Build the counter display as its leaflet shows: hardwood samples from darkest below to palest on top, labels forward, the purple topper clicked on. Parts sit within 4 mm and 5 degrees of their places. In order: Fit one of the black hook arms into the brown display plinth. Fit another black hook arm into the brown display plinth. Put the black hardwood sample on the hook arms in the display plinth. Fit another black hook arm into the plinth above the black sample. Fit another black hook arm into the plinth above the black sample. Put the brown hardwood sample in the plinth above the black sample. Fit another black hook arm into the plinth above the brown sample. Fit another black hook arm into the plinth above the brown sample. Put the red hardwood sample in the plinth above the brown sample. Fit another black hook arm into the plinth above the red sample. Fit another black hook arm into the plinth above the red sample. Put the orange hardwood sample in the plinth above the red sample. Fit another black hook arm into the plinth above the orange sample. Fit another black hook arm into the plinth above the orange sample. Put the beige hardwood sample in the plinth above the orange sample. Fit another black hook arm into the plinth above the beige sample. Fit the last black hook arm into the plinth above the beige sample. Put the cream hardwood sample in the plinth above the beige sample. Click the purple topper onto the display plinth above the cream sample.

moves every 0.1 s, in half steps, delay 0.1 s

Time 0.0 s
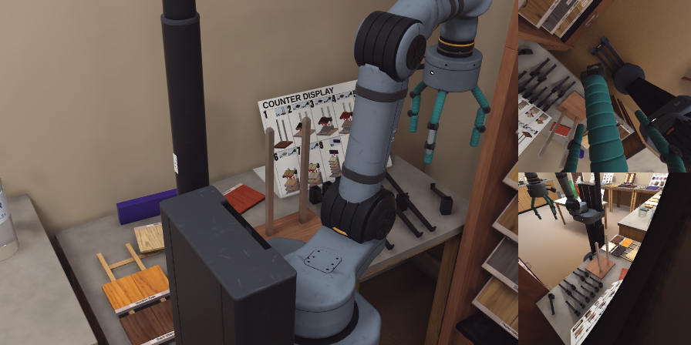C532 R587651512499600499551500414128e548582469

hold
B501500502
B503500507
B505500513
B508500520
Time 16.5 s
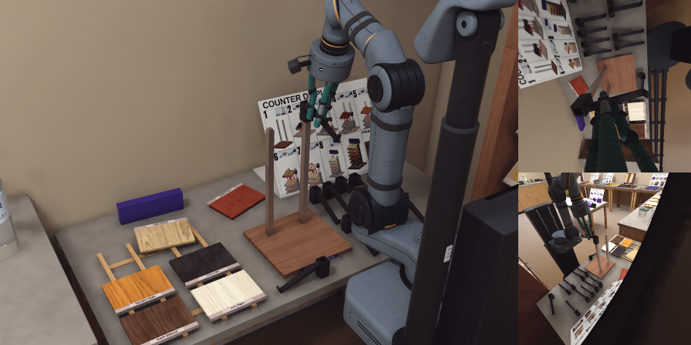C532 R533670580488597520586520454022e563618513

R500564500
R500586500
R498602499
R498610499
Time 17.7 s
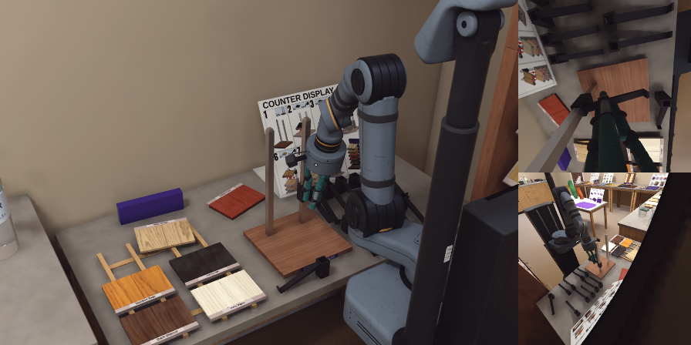C532 R533734579488597520586520453022e555619525

R500558500e481520550
R500540500e487516538
R502528501500500500500
R502516501
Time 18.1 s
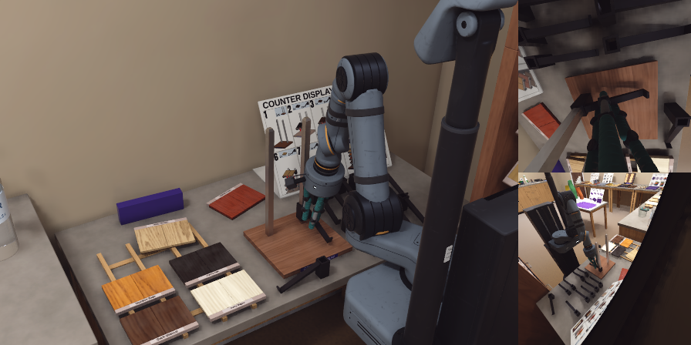C532 R533748579488597520586520453022e550624537

R500508500
hold
hold
hold
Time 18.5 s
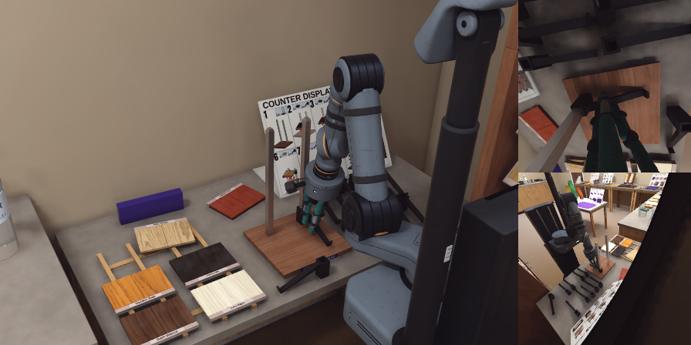C532 R533750579488597520586520453022e549625539

R501500498500500500522
R501498498
Re497500490
R501494498
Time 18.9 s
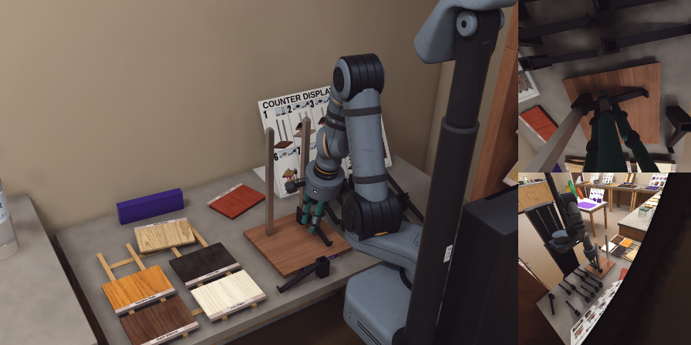C532 R533750579488597520586520453029e549625539

R501484496
R504474495
R505472493
R505474493
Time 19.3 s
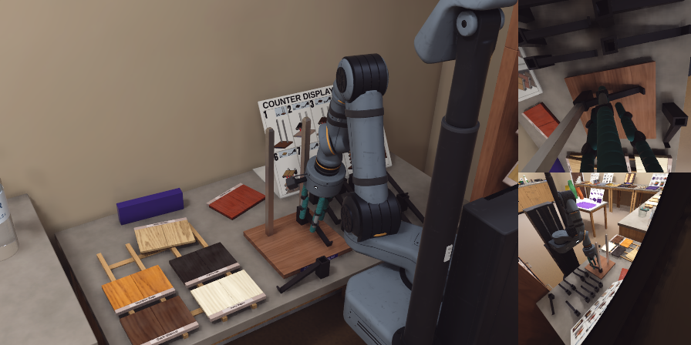C532 R534746579488597520586520453044e550623534

R503486497
R500496500
hold
hold
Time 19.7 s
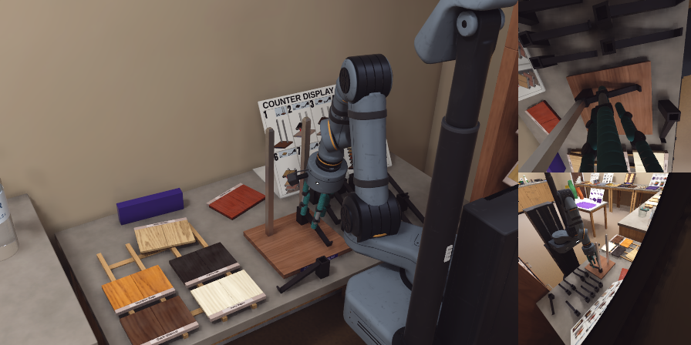C532 R534743578488597520586520453044e551622530

R520490503500500500506e503500486
R541478509e513496477
R563468520e525496484
R580468537
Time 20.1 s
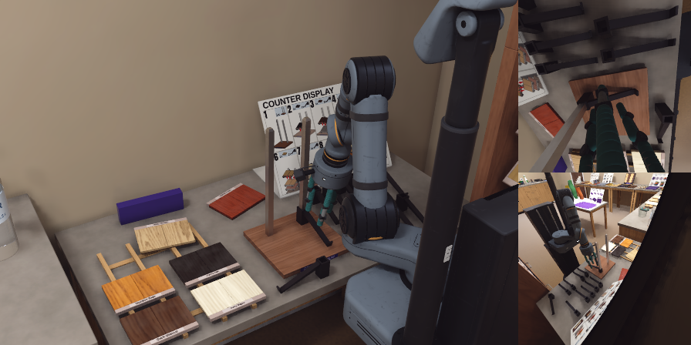C532 R538740579488597520586521453050e553621528

R590474556
R589484569
R586492578
R580498582
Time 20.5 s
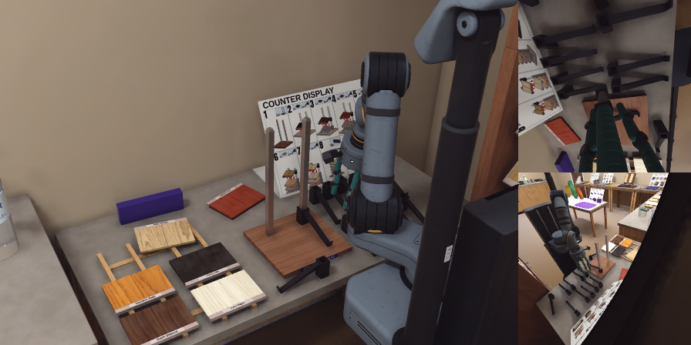C532 R559734592487597520586521453050e561621533

R578500588
R577504590
R574506591
R572504590502500501500
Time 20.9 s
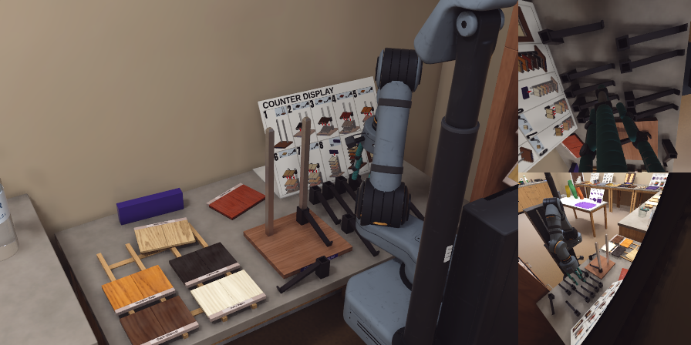C532 R575735612488597519586520453050e572626550

R572504590
R573504588
R568504584
R560504577
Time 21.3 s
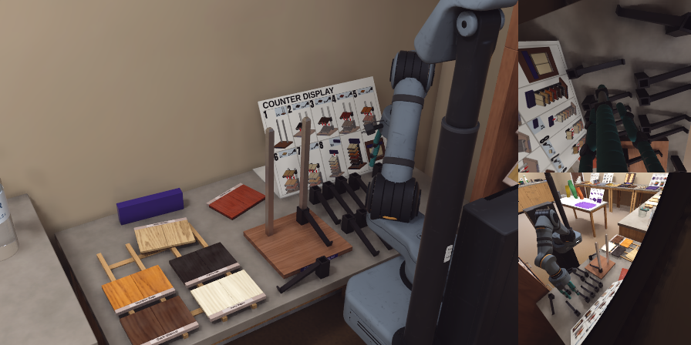C532 R591736631487597519586520453050e584633566

R546504558502500501500
R531502537
R514500520
hold
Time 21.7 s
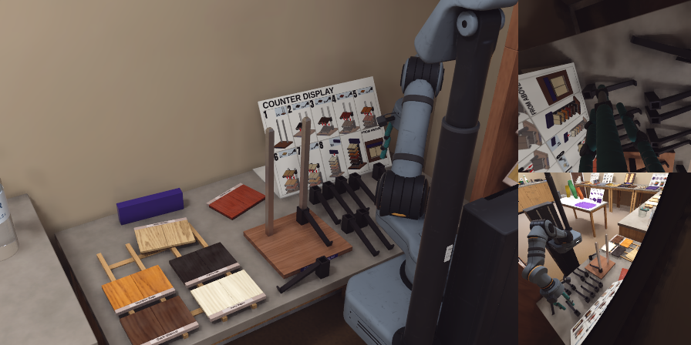C532 R600737642487597519586521453050e593641576

hold
hold
R497516490502502501500
R494534483
